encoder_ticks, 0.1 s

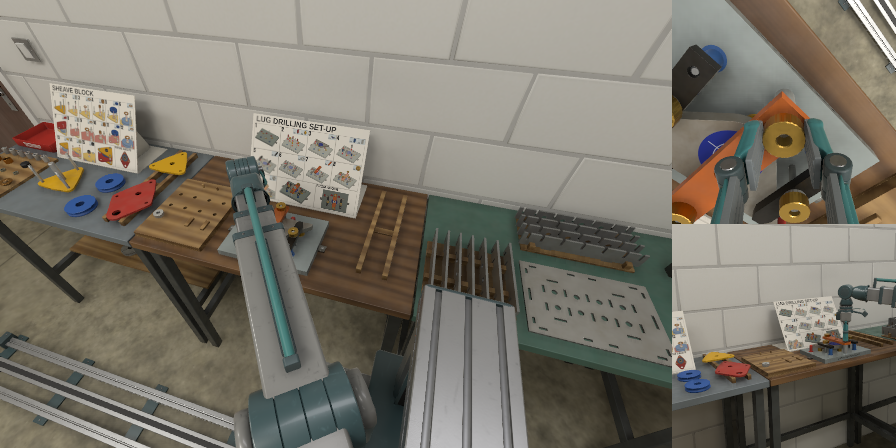R joints 53 95 39 39 0 -95 168, 371 -429 104, 0 0 -100, 66 75 0, 30. Torso joints 674. Base. Camera -21 93 786, 20 -67 -72, -96 -29 0
2654,3130,39,39,2049,967,3961,30,674,0,0,2048

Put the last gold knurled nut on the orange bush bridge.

2654,3128,38,38,2050,968,3634,45,674,0,0,2048
